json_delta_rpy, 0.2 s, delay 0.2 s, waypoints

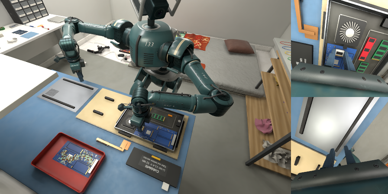R 401 -237 91, 1 0 -100, -51 -86 -1, 30. L 414 241 38, 0 1 -100, -97 -26 0, 25. Base. Camera 688 481 637, -54 -42 -73, -62 78 0

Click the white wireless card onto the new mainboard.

{"right": {"position": {"x": 0.0, "y": 0.5, "z": -0.1}, "rotation": {"roll": 0.2, "pitch": 0.0, "yaw": 0.7}}, "left": {"position": {"x": -0.1, "y": -0.4, "z": -8.0}, "rotation": {"roll": 0.3, "pitch": 0.2, "yaw": 0.1}, "grip": 0.00}, "base": {"forward": -0.2, "left": 0.2, "turn_left": 0.0}}
